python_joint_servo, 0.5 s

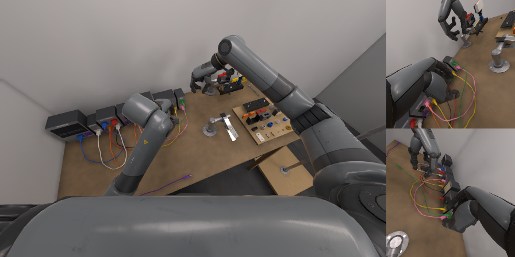R joints 54 38 -40 91 87 -74 -34, 596 -32 1063, -1 6 -100, 12 99 6, 14, tips 20 26 124, 25 68 124, 6 45 113, -12 33 67. L joints 2 14 -32 137 -6 -95 28, 448 103 1034, 6 -2 -100, -99 12 -6, 19, tips 20 -26 124, 26 -78 125, 6 -45 115, -12 -33 68. Torso joints 745. Base. Head 0 58. Camera 111 -2 1486, 53 0 -85, 0 -100 0
right.servo_j([0.942, 0.667, -0.695, 1.581, 1.524, -1.291, -0.588])
right.gripper.move(0.014)
right.move_thumb(0.020, 0.026, 0.124)
right.move_index(0.025, 0.068, 0.124)
right.move_middle(0.006, 0.045, 0.113)
right.move_ring(-0.012, 0.033, 0.067)
left.servo_j([0.032, 0.237, -0.564, 2.390, -0.105, -1.658, 0.496])
left.gripper.move(0.019)
left.move_thumb(0.020, -0.026, 0.124)
left.move_index(0.026, -0.078, 0.125)
left.move_middle(0.006, -0.045, 0.115)
left.move_ring(-0.012, -0.033, 0.068)
torso.move(0.745)
base.move(0.000, 0.000, 0.000)
head.move(-0.002, 1.014)

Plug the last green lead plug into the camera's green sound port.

right.servo_j([0.936, 0.675, -0.692, 1.603, 1.523, -1.292, -0.577])
right.gripper.move(0.015)
right.move_index(0.025, 0.067, 0.124)
right.move_middle(0.006, 0.047, 0.117)
right.move_ring(-0.013, 0.034, 0.067)
left.servo_j([0.025, 0.239, -0.568, 2.404, -0.110, -1.662, 0.496])
left.move_thumb(0.021, -0.026, 0.124)
left.move_index(0.027, -0.078, 0.125)
base.move(0.090, 0.005, 0.111)
